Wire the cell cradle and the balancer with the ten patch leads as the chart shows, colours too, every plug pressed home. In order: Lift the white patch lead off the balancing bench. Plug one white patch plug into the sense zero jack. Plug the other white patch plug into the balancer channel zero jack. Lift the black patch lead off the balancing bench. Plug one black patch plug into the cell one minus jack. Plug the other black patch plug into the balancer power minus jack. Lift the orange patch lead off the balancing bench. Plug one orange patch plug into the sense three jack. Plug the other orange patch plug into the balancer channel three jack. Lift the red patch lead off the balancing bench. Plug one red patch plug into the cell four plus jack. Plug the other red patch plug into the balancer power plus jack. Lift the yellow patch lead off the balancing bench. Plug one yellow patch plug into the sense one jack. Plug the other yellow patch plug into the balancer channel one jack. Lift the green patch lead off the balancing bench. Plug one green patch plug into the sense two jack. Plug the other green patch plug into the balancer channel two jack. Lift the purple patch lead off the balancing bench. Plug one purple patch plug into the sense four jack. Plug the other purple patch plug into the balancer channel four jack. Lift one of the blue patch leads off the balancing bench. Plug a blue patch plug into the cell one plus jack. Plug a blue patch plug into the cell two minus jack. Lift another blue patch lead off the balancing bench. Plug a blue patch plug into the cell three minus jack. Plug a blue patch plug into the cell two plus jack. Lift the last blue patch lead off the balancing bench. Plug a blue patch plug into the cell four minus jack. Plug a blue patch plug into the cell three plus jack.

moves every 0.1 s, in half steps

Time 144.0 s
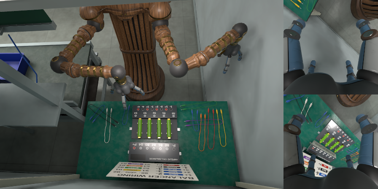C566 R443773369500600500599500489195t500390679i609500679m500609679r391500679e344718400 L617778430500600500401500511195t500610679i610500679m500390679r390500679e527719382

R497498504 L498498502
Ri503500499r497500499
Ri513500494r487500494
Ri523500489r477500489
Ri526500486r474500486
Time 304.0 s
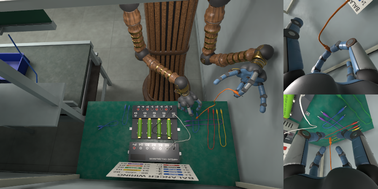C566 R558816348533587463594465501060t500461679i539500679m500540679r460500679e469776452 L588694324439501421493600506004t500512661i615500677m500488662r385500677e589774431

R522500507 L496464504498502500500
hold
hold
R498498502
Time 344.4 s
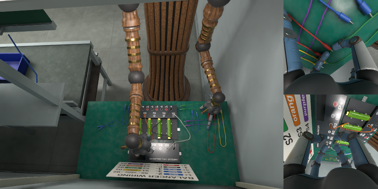C566 R469802283515599503558489581040t500470679i530500679m500530679r471500679e462746385 L599863355498600495402499522022t500521663i643500660m500479663r354500657e585777462

L498506492
L498510500
L498510504
L500512504
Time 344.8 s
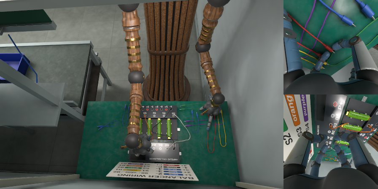C566 R469802283515599503558489581040t500470679i530500679m500530679r471500679e462746385 L599864354499600494402500521020t500521663i643500660m500481661r354500657e585777460

Lm501498502
Lm501497503
Lm501496504
hold
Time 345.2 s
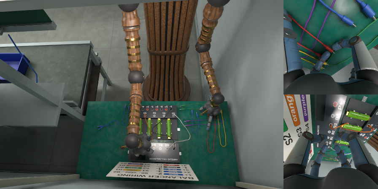C566 R469802283515599503558489581040t500470679i530500679m500530679r471500679e462746385 L599864354500600494402501521018t500521663i643500660m500483661r354500657e585777460

Lm501495505
Lm501494505
hold
Lm500494504
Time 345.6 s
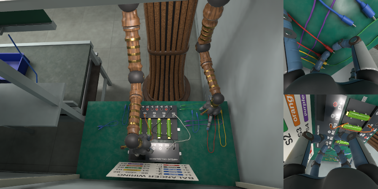C566 R469802283515599503558489581040t500470679i530500679m500530679r471500679e462746385 L599864354500600494402501522019t500521663i644500660m501482662r354500657e585777460

L500508504m500494504
Lm500493504
L502510504
hold
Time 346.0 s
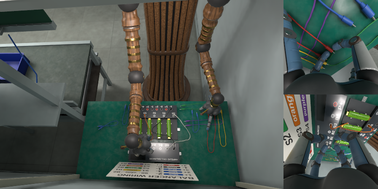C566 R469802283515599503558489581040t500470679i530500679m500530679r471500679e462746385 L599864354500600494402501522020t500521663i644500660m500481663r354500657e585777460

Lm500493504
Lt500495500i502500498m500503501
Lm500504500
Lt500495500m500504500
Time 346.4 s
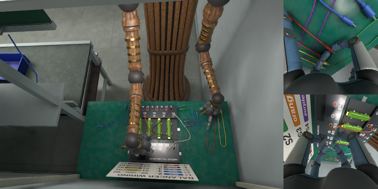C566 R469802283515599503558489581040t500470679i530500679m500530679r471500679e462746385 L599864354500600494402501522013t500517663i643500660m501484662r354500657e585777460

Lt500495500i503500497m499504501
Lt500495500m499502502
Lt500498498m499500500r500500501
Lt500497496i501500499m499503497r505500504
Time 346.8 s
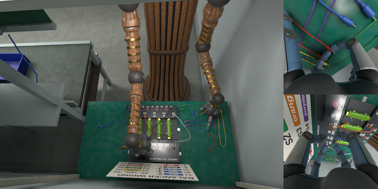C566 R469802283515599503558489581040t500470679i530500679m500530679r471500679e462746385 L599864354499600494402501522006t500514664i642500661m501488662r354500657e585777460

Lt500494496i499500500m499506496r507500506
L502502504i498500501r506500505
L502496506i499500501m499507496
L502490506t500494496i501500499m499508494r498500499
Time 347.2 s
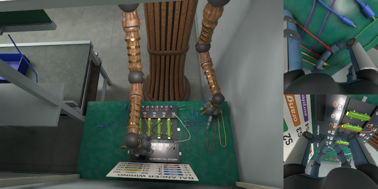C566 R469802283515599503558489581040t500470679i530500679m500530679r471500679e462746385 L599864354499600495402500522005t500513663i636500666m501488662r364500666e585777460

L500484504i502500498m499509493r499500499
L500480502t500494495i500500499m499510492
L500476502t500493495i494500504m499511492r503500502
L500468500t500495496i492500505m500509493r508500505
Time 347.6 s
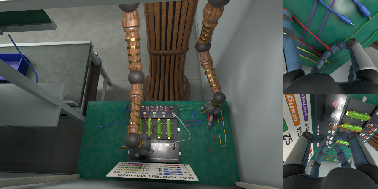C566 R469802283515599503558489581040t500470679i530500679m500530679r471500679e462746385 L599860354498600495402500522005t500512663i636500666m501488662r364500666e585777461

L498462500t500495497i492500505
L498468502i492500505r508500505
Li492500505m499511492r508500505
L500496502i491500505m499510493r508500505
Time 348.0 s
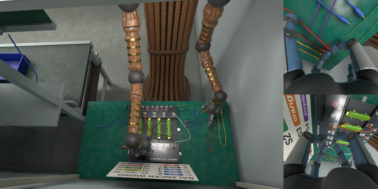C566 R469802283515599503558489581040t500470679i530500679m500530679r471500679e462746385 L599854354498600495402500522005t500513663i626500672m501488662r373500672e585777462

Li492500504r507500504
Li494500503
L500506502i495500502
L500518502
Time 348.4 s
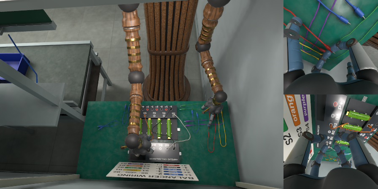C566 R469802283515599503558489581040t500470679i530500679m500530679r471500679e462746385 L599855354498600495402499522005t500513663i617500676m501488662r380500676e585777461

L500526502500502498500
L498530502
L498530502
L500530502t500494495m499508494r502500500
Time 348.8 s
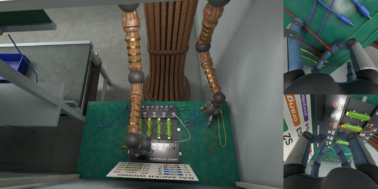C566 R469802283515599503558489581040t500470679i530500679m500530679r471500679e462746385 L599862354499600495403500522005t500513663i615500677m501488662r380500676e585777461

L500522502t500495496i503500499m499507495r499500499
Lt500500498i514500493m500501498r494500497
Lt500506500i525500485m500494500r483500490
Lt500508501i523500486m499492501r484500490
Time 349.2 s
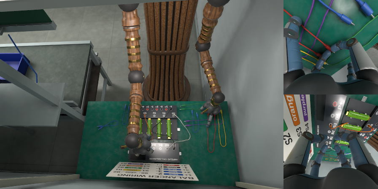C566 R469802283515599503558489581040t500470679i530500679m500530679r471500679e462746385 L599864355499600493403500522007t500514662i625501672m501488661r374500672e585777462

Lt500508501i520499486m499491502r484500489
Lt500503500i511500492m500491503r486500489
Lm501492503r491500492
Lm501493503
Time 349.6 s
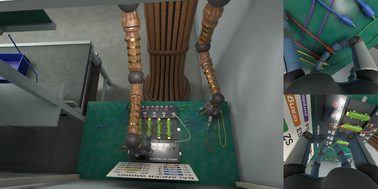C566 R469802283515599503558489581040t500470679i530500679m500530679r471500679e462746385 L599864354499600495403501522021t500521663i646500658m500481662r356500659e585777460

hold
hold
L502494504
L502478508
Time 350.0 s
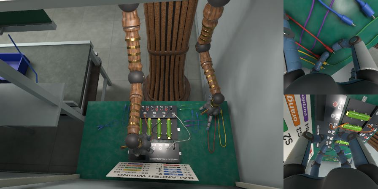C566 R469802283515599503558489581040t500470679i530500679m500530679r471500679e462746385 L599864354500600495403501522024t500521663i646500658m500477664r354500657e585777461

L503464512m500501500
L503458516m500503499
L503458522m500504499
L503462526
